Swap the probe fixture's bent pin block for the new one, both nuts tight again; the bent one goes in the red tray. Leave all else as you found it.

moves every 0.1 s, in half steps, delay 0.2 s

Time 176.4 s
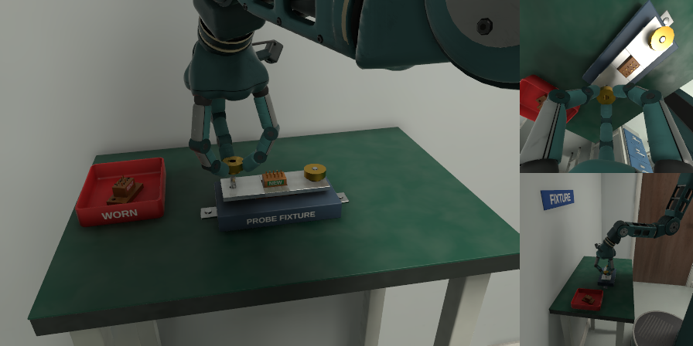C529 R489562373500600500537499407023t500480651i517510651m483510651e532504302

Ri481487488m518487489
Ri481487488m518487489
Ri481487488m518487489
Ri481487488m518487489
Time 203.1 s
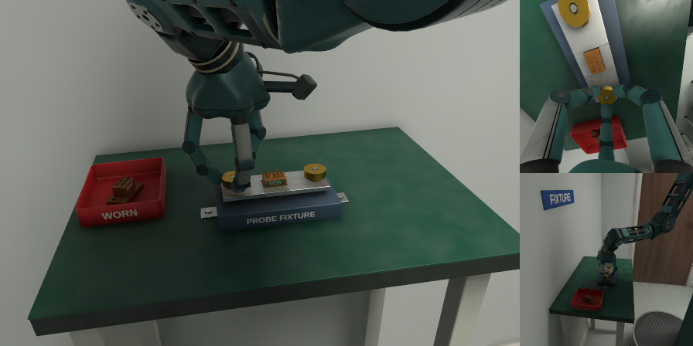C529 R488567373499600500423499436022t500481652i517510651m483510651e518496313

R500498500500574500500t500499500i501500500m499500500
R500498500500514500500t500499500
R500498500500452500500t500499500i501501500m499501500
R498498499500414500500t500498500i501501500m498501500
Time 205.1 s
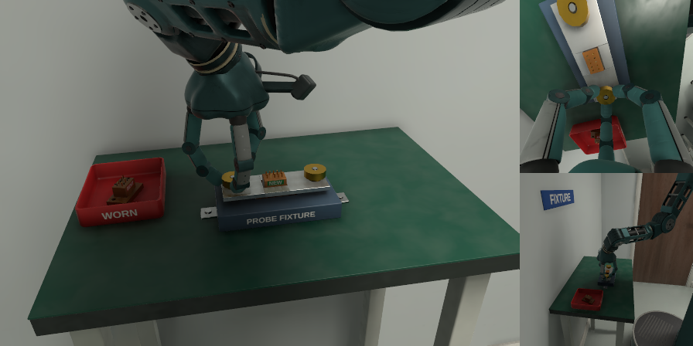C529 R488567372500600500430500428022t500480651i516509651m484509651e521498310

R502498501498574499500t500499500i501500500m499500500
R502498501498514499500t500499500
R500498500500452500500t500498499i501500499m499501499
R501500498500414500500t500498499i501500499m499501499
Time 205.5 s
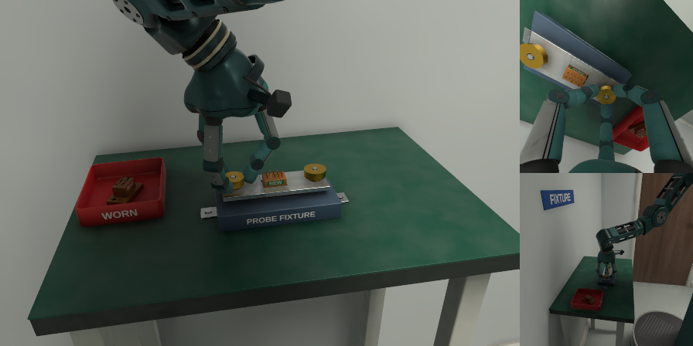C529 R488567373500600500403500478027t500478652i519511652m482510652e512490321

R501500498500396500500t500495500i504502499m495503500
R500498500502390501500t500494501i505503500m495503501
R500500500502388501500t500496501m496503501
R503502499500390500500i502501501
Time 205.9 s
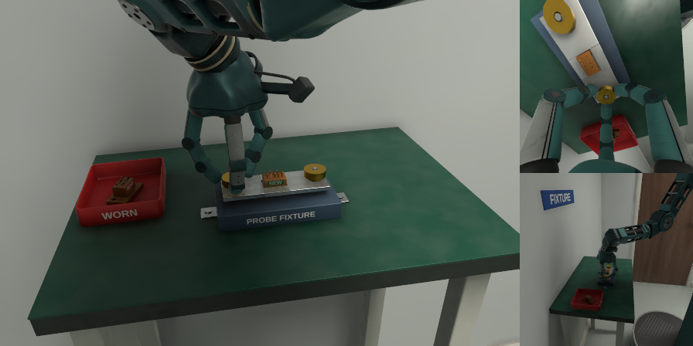C529 R488567372500600499442500419035t500473652i522513651m478513652e521498310

R503500499500392500500t500502500i499500501m502499500
R502500501502404501500t500507500i494496501m507496500
R502500501502426501500t500511500i490494500m510494500
R500500500502486501500t500511500i489494500m510494500
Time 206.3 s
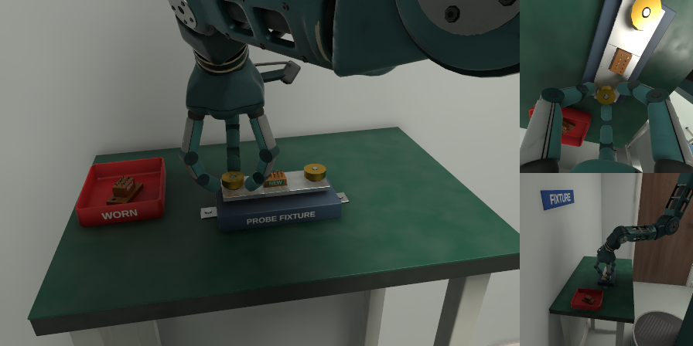C529 R488567372500600500517500401034t500474652i523513653m479512652e530503303

R500500500500548500500t500500499i497498498m503498498
R500502500498586499500t500507495i488493492m513492491
R500502500500604500500t500517490i477487484m524486483
R501498503501610498500t500523487i472484480m529483479
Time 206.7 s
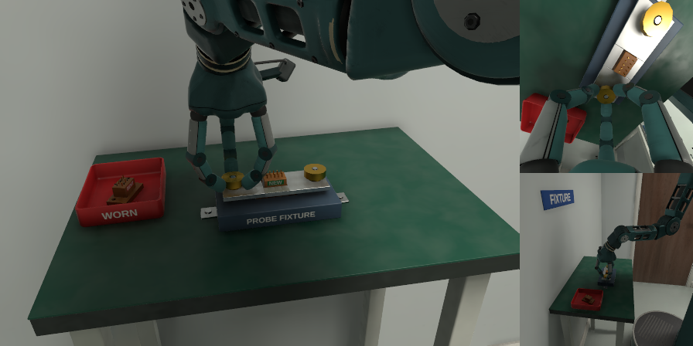C529 R488567372500600499496499400025t500479652i517510652m483510652e528502304

R501498503501612498500i474485481m528484480
R501498503500612500500
R501496503500610500500t500517492i480488488m521487487
R502496501498598499500t500506498i493496497m508495497
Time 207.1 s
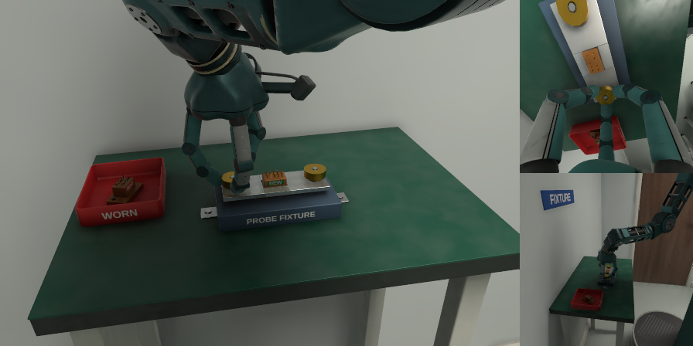C529 R488567372500600500430500428022t500480651i516509651m484509651e521498310

R502496501498574499500t500499500i501500500m499500500
R502498501500514500500t500499500
R503498499500452500500t500498499i501500499m499501499
R501498498499414502500t500498499i500500499m498501499
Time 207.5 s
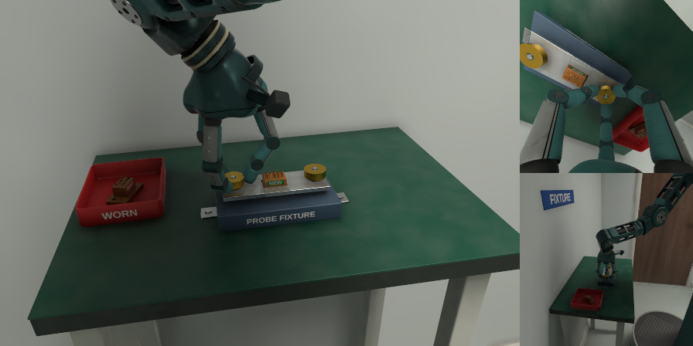C529 R488567373500600500402500478027t500478652i519511652m483510652e512490321

R501500498499396502500t500496500i502501499m497502500
R500500500500390500500
R500502500500390500500t500499500i502501500m498501500
R501502498500390500500t500500501i502501501m497502501
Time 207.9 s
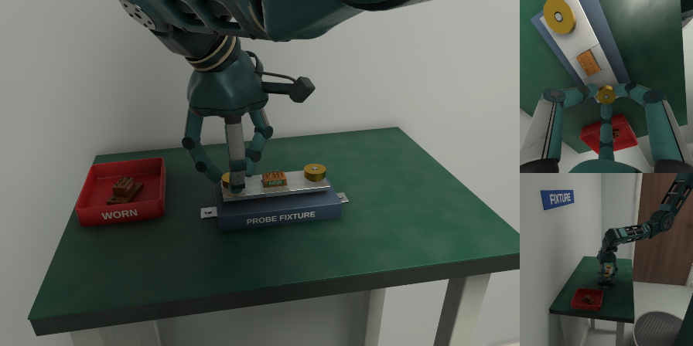C529 R488567372500600499442500419032t500474651i521512651m480512651e521498310

R501500498502392501500i500500501m501500501
R503500499502402501500t500505501i495497501m506496501
R502500501502420501500t500511501i491495501m510494501
R502500501502454501500t500511500i491495500m505497500
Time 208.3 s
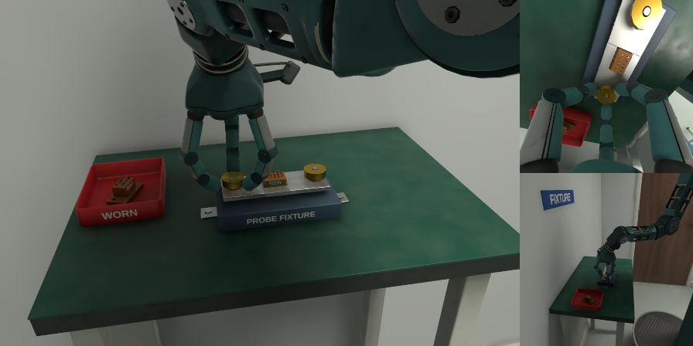C529 R488567372500600500517500401032t500475652i521512652m480512653e530503302

Rt500503498i495497497m506496496
R501502503500498500500t500511492i482490488m519489487
Rt500520487i473485480m528484479
Rt500521488i473485481m528484480
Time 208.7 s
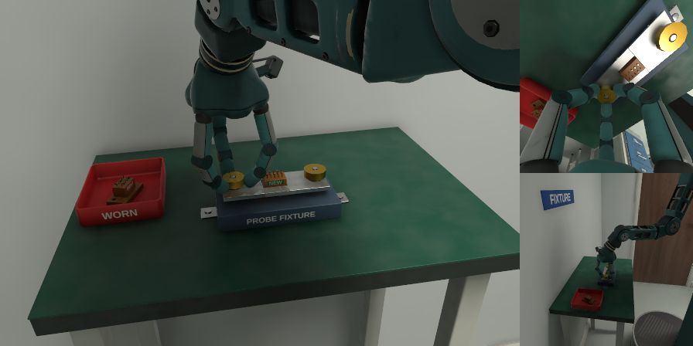C529 R488567372500600500536500407025t500479653i518510653m483510653e532504302

R501496503500506500500t500523488i471484480m529483479
R499496502500532500500
R499498502500564500500
R499498502500588500500
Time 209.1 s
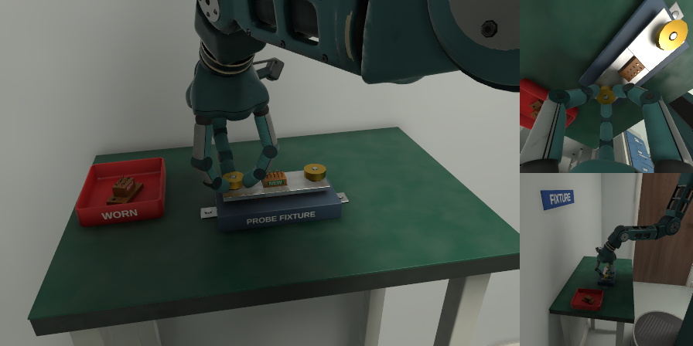C529 R488567372500600500527500404022t500480651i517510651m484509652e532504302

R499498502500604500500
R501498503501610498500
R501498503499612497500
R501498503498612499500
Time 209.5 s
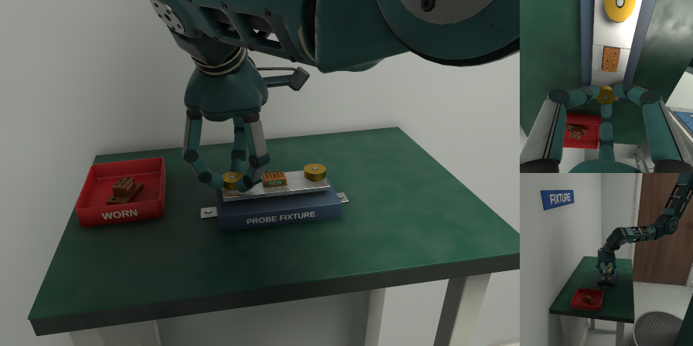C529 R488567372499600500465500406022t500480651i517510651m484509652e526502305

R502498501500608500500t500517491i478487486m523487486
R502496501500598500500t500506497i492495496m508495496
R502496501500576500500t500499500i501500500m499500500
R502498501498514499500t500499500
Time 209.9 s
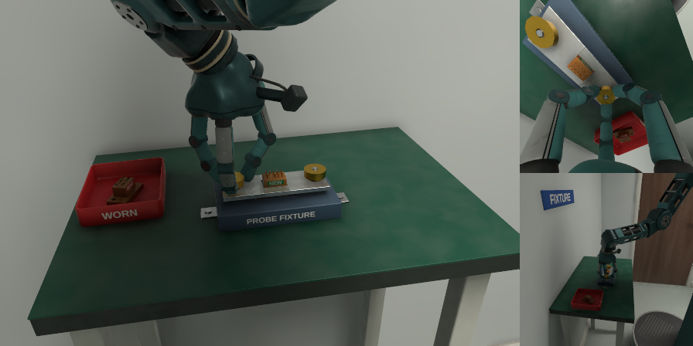C529 R488567372500600501405500468023t500480652i517510652m484509652e513491319

R500498500497452501500t500498500i501500500m499501500
R501500498499414502500t500498500i500500499m498501500
R502500497499396502500t500495500i503502499m494503500
R501500498500390500500t500494500i504503499m494503500
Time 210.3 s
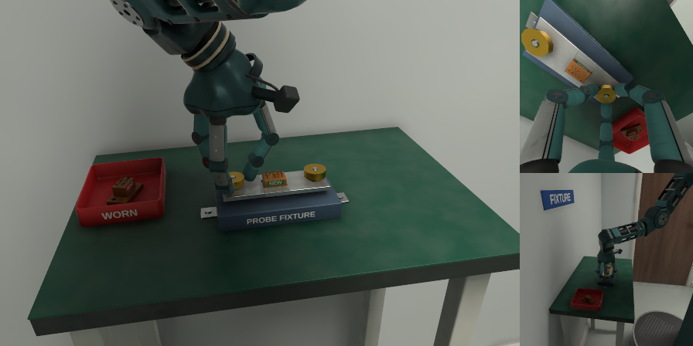C529 R488567373500600500414500449029t500477652i520512652m482510652e516494316

R501502498500388500500t500497500i504502500
R501502498500390500500i502501501
R501500498502392501500t500502500i499500501m502499500
R502500501502404501500t500507501i494496501m508496501
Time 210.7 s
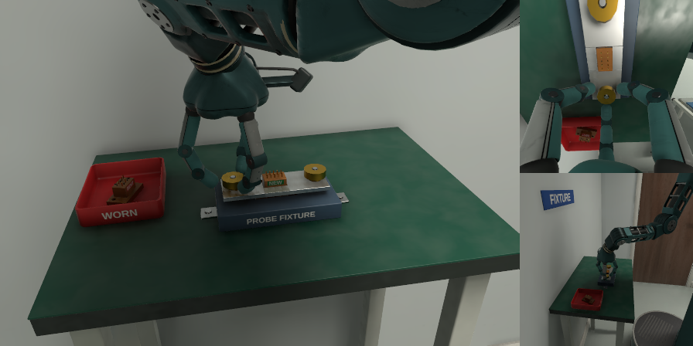C529 R488567372500600499470499405039t500472652i524514652m477513652e524500307

R502500501502422501500t500511500i490494500m510494500
R502500501502454501500t500511500i489494500m510494500
R502500501500484500500t500501500i498499499m502499499
Rt500508495i487492492m514492492
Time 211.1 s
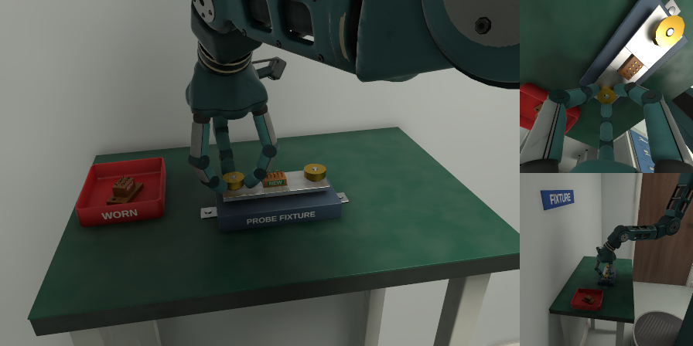C529 R488567372500600501535501406025t500480653i519511654m482510654e532504302

R500502500t500518489i475486483m526485482
Rt500525486i468482477m532481476
hold
hold
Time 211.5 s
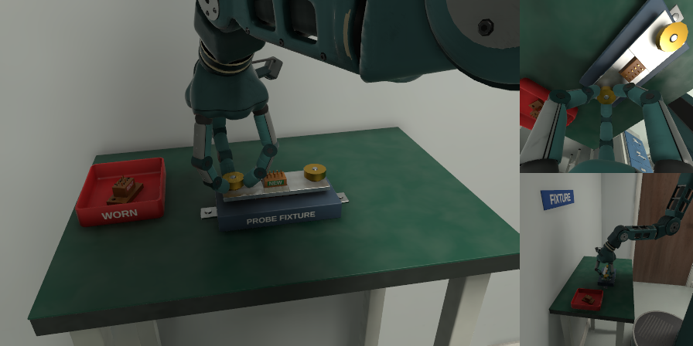C529 R488567372500600500536500407023t500481652i517510652m483510652e532504302

Rt500523487i470483479
hold
hold
hold
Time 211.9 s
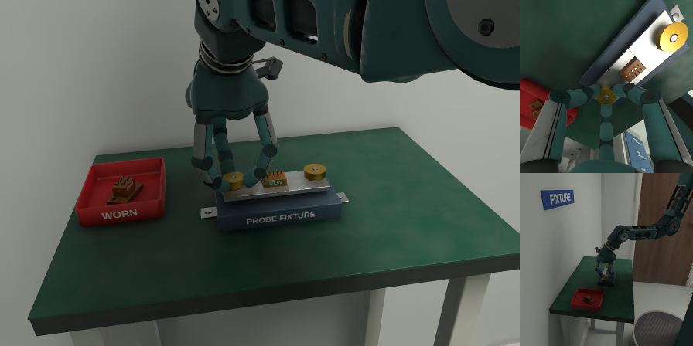C529 R488567372500600500536500407022t500481652i517510652m483510652e532504302

hold
hold
hold
R500498500500526500500t500524486i468482477m533481475
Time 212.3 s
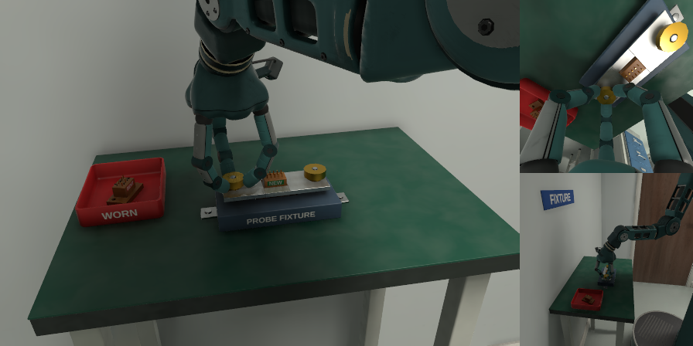C529 R488567372500600500536500407022t500481651i517510652m483510652e532504302

R500498500500554500500t500525485i467482475m534481473
R500498500500574500500t500526485
R500498500500584500500i467482475m534480473
R500498500500590500500i467482475
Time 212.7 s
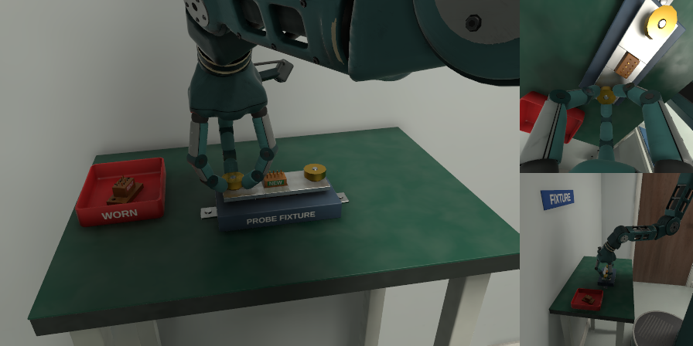C529 R488567372500600499503500400022t500481651i517510652m484510652e529503303

R500498500501590498500
R500498500501590498500
R500498500500590500500
R499498502500590500500
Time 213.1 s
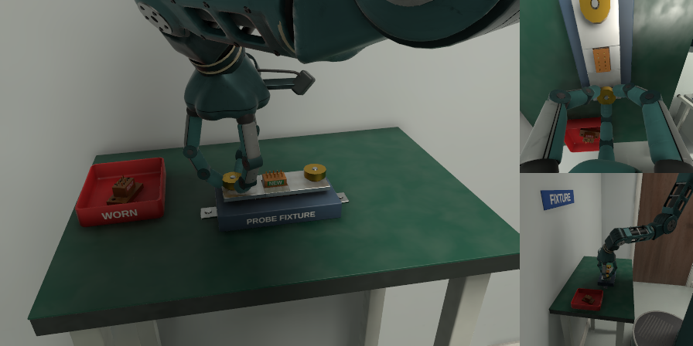C529 R488567372500600500440500420022t500481651i517510652m484509652e521499309

R499498502500588500500t500520490i474486483m527484482
R500498500500580500500t500507497i490495495m510494495
R500498500500562500500t500499500i501500500m499500500
R502498501498512499500m499501500
